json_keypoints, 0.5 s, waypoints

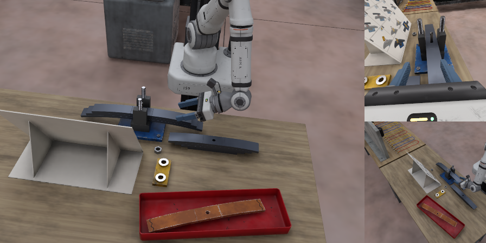R 440 -45 121, -1 -92 -40, -100 1 -1, 66. Base. Camera 1531 17 1059, -74 -4 -67, -10 99 6
{"arm": {"points": [441.0, 65.4, 169.2, 483.1, -45.2, 121.8, 397.2, -44.2, 121.0]}, "base": [0.0, 0.0, 0.000]}

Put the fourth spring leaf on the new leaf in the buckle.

{"arm": {"points": [490.7, 242.7, 125.7, 532.5, 132.0, 78.3, 446.7, 133.3, 77.5]}}
